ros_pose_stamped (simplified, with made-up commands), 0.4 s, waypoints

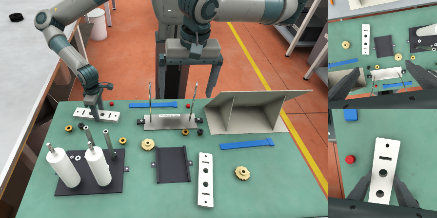R 392 -427 776, 0 0 -100, 98 -18 0, 58. L 662 -63 1176, 0 0 -100, 0 -100 0, 128. Base. Camera 1109 -173 1602, -67 7 -74, 7 100 4
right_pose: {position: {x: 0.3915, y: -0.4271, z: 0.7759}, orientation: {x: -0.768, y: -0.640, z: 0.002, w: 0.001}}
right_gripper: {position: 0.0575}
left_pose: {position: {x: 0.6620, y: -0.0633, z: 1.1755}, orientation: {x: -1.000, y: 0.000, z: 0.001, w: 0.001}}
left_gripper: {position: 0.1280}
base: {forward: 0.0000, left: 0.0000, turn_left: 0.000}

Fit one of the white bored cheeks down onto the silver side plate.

right_pose: {position: {x: 0.3917, y: -0.4268, z: 0.7856}, orientation: {x: -0.768, y: -0.640, z: 0.002, w: 0.001}}
right_gripper: {position: 0.0475}
left_pose: {position: {x: 0.6620, y: -0.0633, z: 1.1754}, orientation: {x: -1.000, y: 0.000, z: 0.001, w: 0.001}}
base: {forward: 0.0000, left: -0.0001, turn_left: 0.000}
